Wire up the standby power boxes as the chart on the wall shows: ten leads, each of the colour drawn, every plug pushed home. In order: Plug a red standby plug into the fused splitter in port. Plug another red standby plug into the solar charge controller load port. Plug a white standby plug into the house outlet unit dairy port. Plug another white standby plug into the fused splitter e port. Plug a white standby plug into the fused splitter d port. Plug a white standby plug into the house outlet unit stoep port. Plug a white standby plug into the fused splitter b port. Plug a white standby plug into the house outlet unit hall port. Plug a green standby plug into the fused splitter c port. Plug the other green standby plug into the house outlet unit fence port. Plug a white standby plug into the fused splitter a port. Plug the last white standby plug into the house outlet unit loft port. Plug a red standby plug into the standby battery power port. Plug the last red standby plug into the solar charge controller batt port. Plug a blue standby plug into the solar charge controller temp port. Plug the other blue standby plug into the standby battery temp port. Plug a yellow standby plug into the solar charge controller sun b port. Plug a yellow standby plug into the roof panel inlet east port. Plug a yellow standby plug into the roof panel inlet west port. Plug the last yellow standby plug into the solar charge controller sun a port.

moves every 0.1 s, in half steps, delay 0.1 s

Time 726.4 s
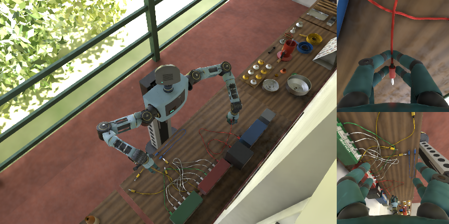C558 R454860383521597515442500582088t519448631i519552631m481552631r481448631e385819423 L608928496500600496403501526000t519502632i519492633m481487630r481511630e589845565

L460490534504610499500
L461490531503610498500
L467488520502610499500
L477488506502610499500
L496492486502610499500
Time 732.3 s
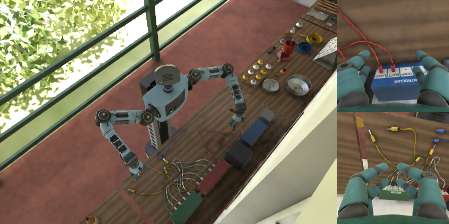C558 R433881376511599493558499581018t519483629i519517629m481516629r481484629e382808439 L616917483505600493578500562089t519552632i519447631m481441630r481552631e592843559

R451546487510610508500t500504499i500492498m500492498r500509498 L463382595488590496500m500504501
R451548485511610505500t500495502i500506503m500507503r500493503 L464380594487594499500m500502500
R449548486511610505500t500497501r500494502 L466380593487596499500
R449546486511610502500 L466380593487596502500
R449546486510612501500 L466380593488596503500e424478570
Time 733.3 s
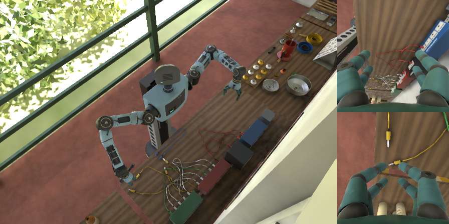C558 R410902369503600503580500441022t519480631i519519631m481519631r481481631e386806428 L601867521487597478586500449088t519552631i519448631m481448631r481552631e565828594

R458538487 L484454537
R476522492 L491474523
R489510498498502501500 L496488512
hold
hold
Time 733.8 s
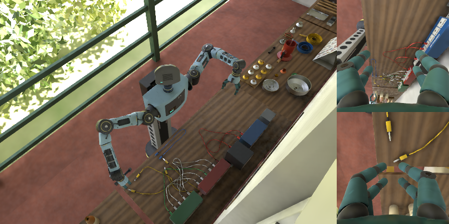C558 R403909367504600504573500432022t519480631i519519631m481519631r481481631e386809425 L599860527485596478582500443088t519552631i519448631m481448631r481552631e561828596

hold
R498500501
hold
hold
L500500500
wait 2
B500502500
B500509500
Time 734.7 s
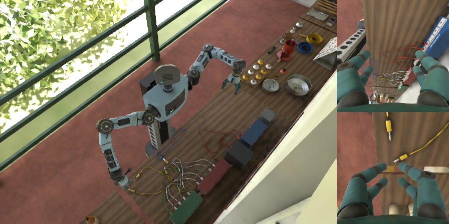C558 R403909367503600503573500432022t519480631i519519631m481519631r481481631e386809425 L599860527484596478582501443088t519552631i519448631m481448631r481552631e561828596

B500519500
B500530500
B500539500
B501547500
B501553501
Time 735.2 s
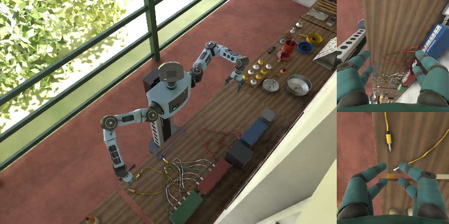C558 R412909375504600504573500432022t519480631i519519631m481519631r481481631e395809434 L607860535485596478582501443088t519552631i519448631m481448631r481552631e570828605

B500559501
B500563500
B500565500
B501566501
B501565501
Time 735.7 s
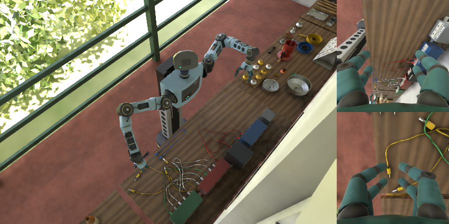C558 R435909398503600503573500432022t519480631i519519631m481519631r481481631e418809457 L630860559485596478583501444088t519552631i519448631m481448631r481552631e593828628

B500562500
B500558500
B500552500
B500545500
B500537500
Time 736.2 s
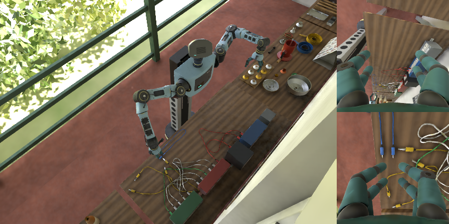C558 R459908422503600503573500432022t519480631i519519631m481519631r481481631e441809480 L654860583484596478583501444088t519552631i519448631m481448631r481552631e616828651

B501527501
B501517501
B500508500
hold
hold
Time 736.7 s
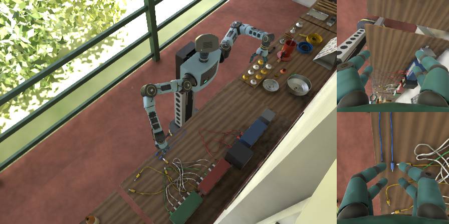C558 R468908431503600503573500432022t519480631i519519631m481519631r481481631e450809489 L663860592484596478583501444088t519552631i519448631m481448631r481552631e625828661

hold
hold
hold
R501516502
R499540498
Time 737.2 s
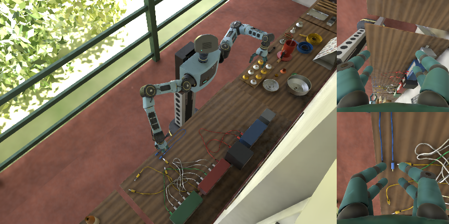C558 R467909431503600503573500432022t519480631i519519631m481519631r481481631e450809489 L662860592484596478583501444088t519552631i519448631m481448631r481552631e625828660

R498568497
R497586495
R497592495
R498584497
R497566499
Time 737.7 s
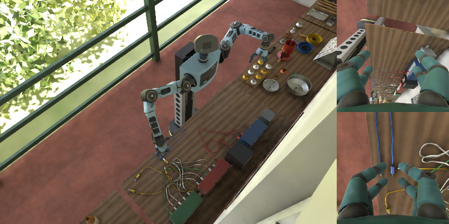C558 R467922430504600504573500432022t519480631i519519631m481519631r481481631e452815483 L662860591484596478583501444088t519552631i519448631m481448631r481552631e625828660

R497548499
R498528501
hold
hold
hold
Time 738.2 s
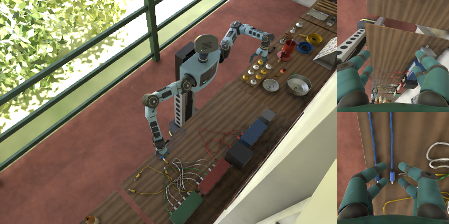C558 R467931430504600504573500432022t519480631i519519631m481519631r481481631e453820478 L662860591484596478583501444088t519552631i519448631m481448631r481552631e625828660

hold
hold
hold
R499500498
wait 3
R493506497
R487514495
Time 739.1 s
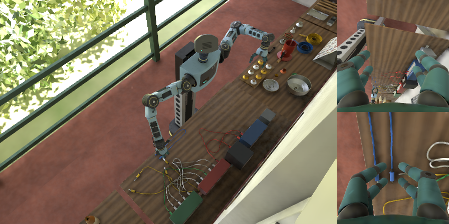C558 R467932429503600503573500432022t519480631i519519631m481519631r481481631e453820478 L662860591484596478583501444088t519552631i519448631m481448631r481552631e625828660

R484526494
R484534494502502499500
R488534496
R493530497
R497522499
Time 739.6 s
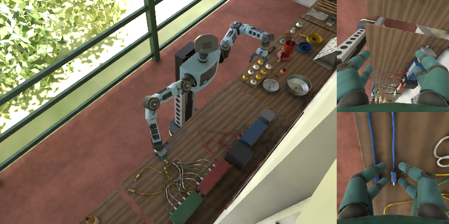C558 R464937428504600504573500431022t519480631i519519631m481519631r481481631e455824475 L662860591484596478583501444088t519552631i519448631m481448631r481552631e625828660

R500516500
hold
R498504501
hold
hold
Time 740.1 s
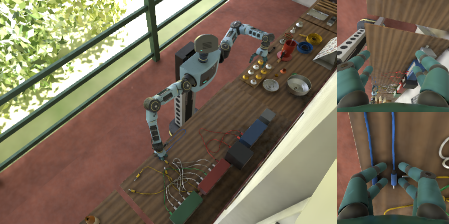C558 R464940428504600504573500431022t519480631i519519631m481519631r481481631e456826473 L663860592484596478583501444088t519552631i519448631m481448631r481552631e625828660

Rt500505500i500495500m500495500r500505500
hold
Rt500505500i500494500m500495500r500505500
Rt500505500i500494500m500495500r500505500
Rt500505500i500495500m500495500r500505500
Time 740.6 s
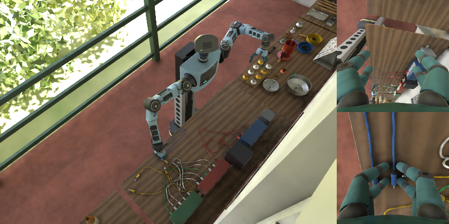C558 R464940428504600504573500431012t519486631i519514631m481516631r481485631e456826473 L663860592484596478583501444088t519552631i519448631m481448631r481552631e625828660

Rt500505500i500494500m500495500r500505500
Rt500505500i500494500m500494500r500505500
Rt500505500i500494500m500499500r500500499
Rt500505500i500494499m500499499r500500499
Rt500505500i500493499
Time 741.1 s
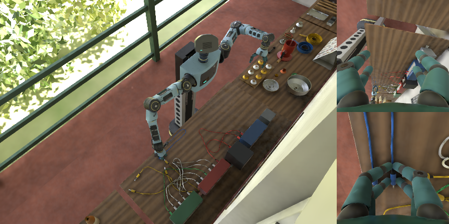C558 R464940428504600503573500431000t519492631i519507632m481514632r481488632e455826474 L663860592484596478583501444088t519552631i519448631m481448631r481552631e625828660

Rt500506499
Rt500505497i500492496m500494498r500505498
Rt500512493i500482490m500483493r500516493
Rt500518490i500473483m500474487r500524488
Rt500520489i500471481m500473485r500526485
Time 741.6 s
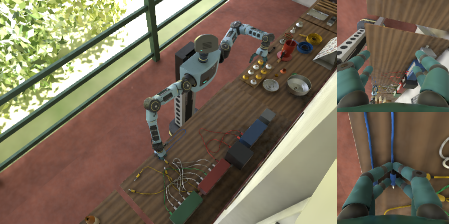C558 R464940428504600504573500431000t519495631i519506632m481512631r481490630e456826473 L663860591484596478583501444088t519552631i519448631m481448631r481552631e625828660

Rr500525486
Rm500474486
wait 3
R501486502
R506468506
R525448512
R549436527500498500500
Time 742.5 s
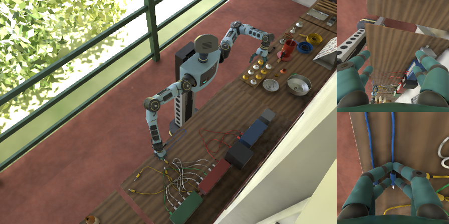C558 R464938428504600504573500431000t519495631i519506632m481511630r481490630e455825474 L662860591484596478583501444088t519552631i519448631m481448631r481552631e625828660

R582442544500494500500
R611452561500488500500
R630464572500480500500
R638472576502472499500
R640478579502464499500e504504492
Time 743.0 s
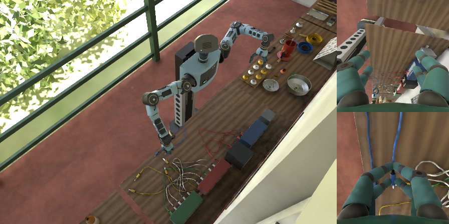C558 R481928437503600504576500435000t519495631i519506632m481511630r481490630e453816479 L662860592485596478583501444088t519552631i519448631m481448631r481552631e625828660

R641482581502456499500
R640488582502452499500
R638490583502450499500
R638492583502448499500
R639492585501448497500
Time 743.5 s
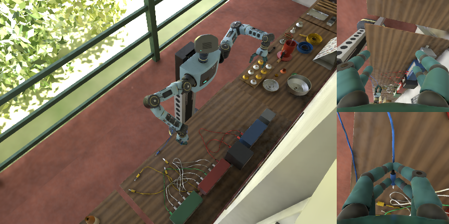C558 R509924453501600505592501461000t519495631i519506632m481511630r481490630e456820474 L663860592485596478583501444088t519552631i519448631m481448631r481552631e625828660

R637494586501448497500
R637494586501448497500
R637494586502448499500
R638492583502448499500e612616441
R641494577501448497500
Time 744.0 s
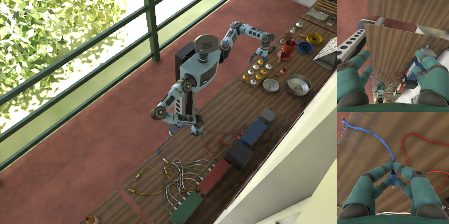C558 R537923470499600506600501497000t519495631i519506632m481511630r481490630e468839462 L663860591485596478583501444088t519552631i519448631m481448631r481552631e625828660

R644496567499448498500
R649500557499446498500
R653500549499446498500
R657502544501446497500
R656502542501448497500
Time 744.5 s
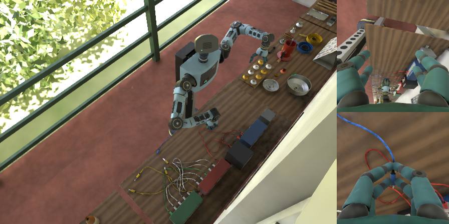C558 R564923482497600506595501530000t519495631i519506632m481511630r481490630e497860454 L663860591485596478583501444088t519552631i519448631m481448631r481552631e625828660

R657502539501450497500
R655502538499454498500
R656504535499462498500
R653506527499470498500
R643516505501478497500
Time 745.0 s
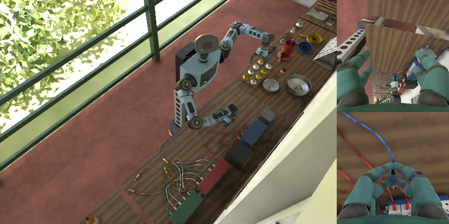C558 R600924490494600505578501563000t519495631i519506632m481511630r481490630e531866460 L663860592484596478583501444088t519552631i519448631m481448631r481552631e625828661

R628526482499486496500
R601534461
R574534453
R549528458
R529520468
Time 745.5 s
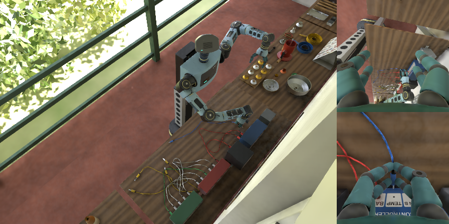C558 R625929488494600505571501571000t519496631i519506632m481511630r481490630e553864473 L663860592484596478583501444088t519552631i519448631m481448631r481552631e624828661

R514512478
hold
R500502493
hold
hold
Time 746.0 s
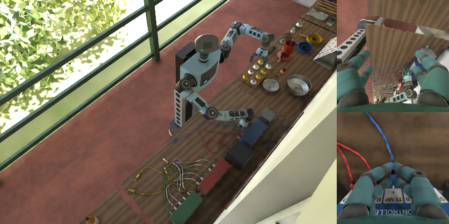C558 R629932484495600504571500571000t519496631i519506632m481511630r481490630e556863476 L663860592484596478583501444088t519552631i519448631m481448631r481552631e624828661

hold
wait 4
R499498496
R504498492
R506498491
R504498492
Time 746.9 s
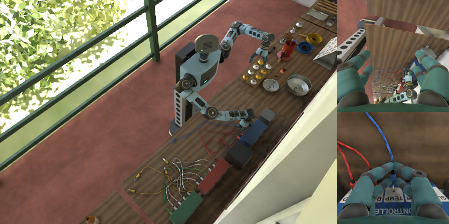C558 R630932483495600504571500571000t519496631i519506632m481511630r481490630e556863476 L663860592484596478583501444088t519552631i519448631m481448631r481552631e624828661

R504498492
R504498492
R504498492500500500500
R503498493
hold
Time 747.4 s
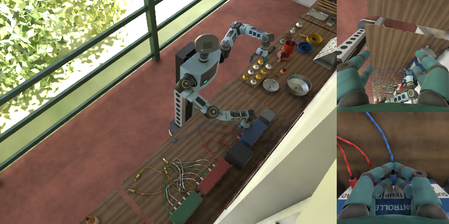C558 R631932481495600505571500571000t519496631i519506632m481511630r481490630e558862478 L663860592484596478583501444088t519552631i519448631m481448631r481552631e624828661

hold
hold
hold
R501500497
R503500493
R504498492
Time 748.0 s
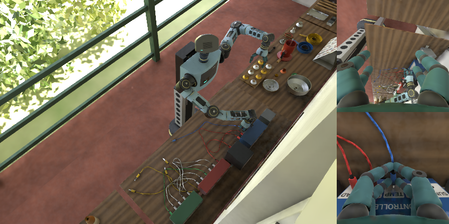C558 R632932481495600505571500571000t519496631i519506632m481511631r481490630e559862478 L663860592484596478583501444088t519552631i519448631m481448631r481552631e624828661

R504498492
R504498492
hold
hold
hold
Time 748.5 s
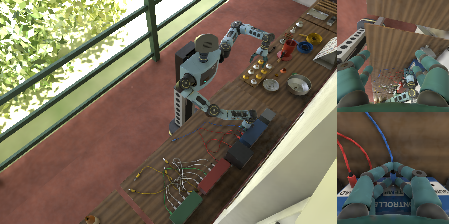C558 R632932480495600505571500571000t519496631i519506632m481511631r481490630e560861480 L663860592484596478583501444088t519552631i519448631m481448631r481552631e625828661

hold
R497500499
hold
hold
hold
R497498499
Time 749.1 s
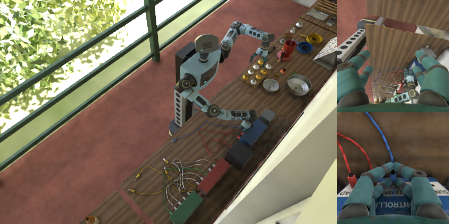C558 R632932480495600505571500571000t519496631i519506632m481511631r481490630e560861479 L663860592484596478583501444088t519552631i519448631m481448631r481552631e625828661

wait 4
Rt500515492i500475485m500477488r500522489
R499498498t500504496i500490493m500488495r500510495
Rt500492500i500505499m500501500r500498500
Rt500489500i500510499m500504500r500494500
Rt500490501i500510500m500504500r500494501
R497500499m500504500
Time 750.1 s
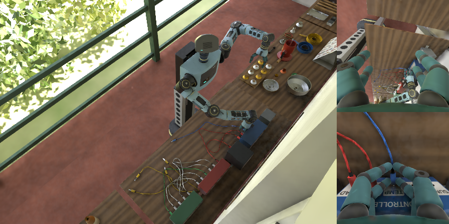C558 R633932480495600504571500571004t519489631i519509631m481514631r481488630e560861479 L663860592484596478583501444088t519552631i519448631m481448631r481552631e625828661

Rt500499500m500502500
Rr500499500
Rm500499500r500501500
Rr500501500
R494500502499500498500
R490502507495498496500
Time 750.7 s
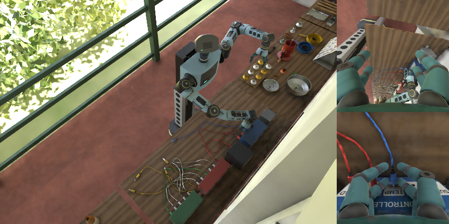C558 R633932480495600504571500571016t519484631i519516631m481516631r481484631e560861479 L663860592484596478583501444088t519552631i519448631m481448631r481552631e624828661

R485504510493498493500
R485506513493498493500
R486504512496498493500
hold
R494500502499500498500
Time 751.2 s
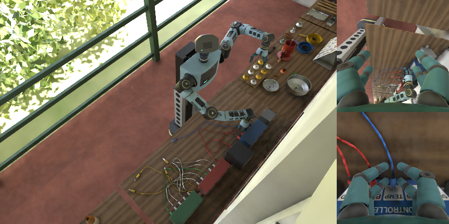C558 R631933482499600500570500572016t519484631i519516631m481516631r481484631e556863476 L663860592484596478583501444088t519552631i519448631m481448631r481552631e624828661

R496500501
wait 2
Rt500505500i500496500m500495500r500505500
hold
Rt500505500i500496500r500506500
Rt500505500i500496500m500501500r500501500
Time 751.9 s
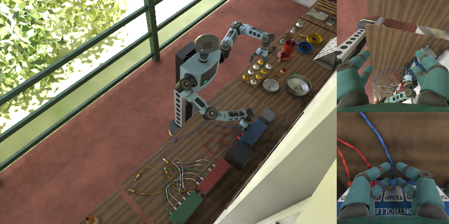C558 R630933482500600500570500571008t519488631i519513631m481513631r481487632e555864476 L663860592484596478583501444088t519552631i519448631m481448631r481552631e624828661

Rt500505500i500496500
Rt500505500i500496500
Rt500505500i500496500
Rt500506500i500495500m500499500
Rt500506500i500494500
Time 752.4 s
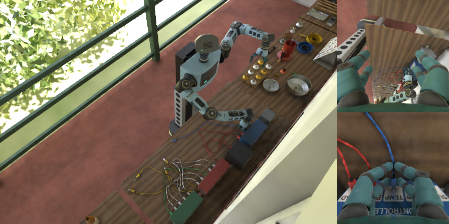C558 R630933482500600500570500571000t519494632i519510632m481515631r481488632e555864476 L663860592484596478583501444088t519552631i519448631m481448631r481552631e624828661

Rt500503499i500493499
Rt500510495i500487494m500489496r500511496
Rt500519490i500475486m500476489r500524488
Rt500526484i500465476m500466480r500534479
Rt500527483i500464475m500466479r500534478
hold
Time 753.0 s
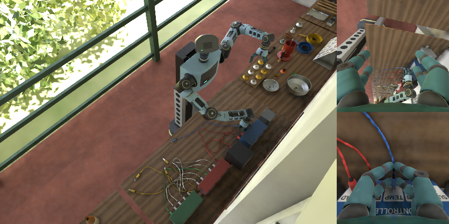C558 R630933482500600500570500571000t519495633i519509632m481513631r481491631e555864476 L663860592484596478583501444088t519552631i519448631m481448631r481552631e624828661

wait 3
R502498496
R504498492
R509498489
R512498485499500498500
R513498484
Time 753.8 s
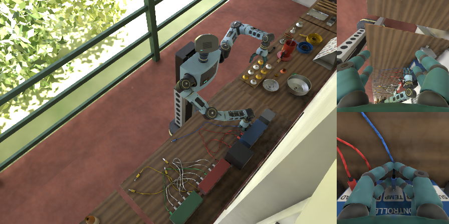C558 R631933482499600500570500571000t519495632i519509632m481513631r481491631e556863476 L662860592484596478583500444088t519552631i519448631m481448631r481552631e624828661

R513498484
hold
hold
hold
hold
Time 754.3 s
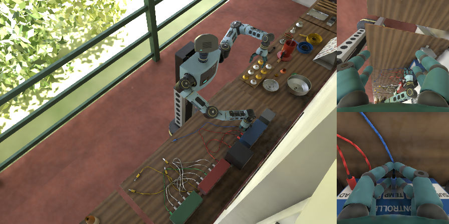C558 R632933481499600500570500572000t519495632i519509632m481513631r481491631e557863478 L662860592484596478583500444088t519552631i519448631m481448631r481552631e625828660

hold
R503500493t499525484r500532478
R499500498t499516490i500474484m500475486r500524486
R497500499t499499497i500494495m500492496r500505496
R499496498t499487499i500509499m500505500r500492500
R497484499t500486499i500512499m500507500r500490500
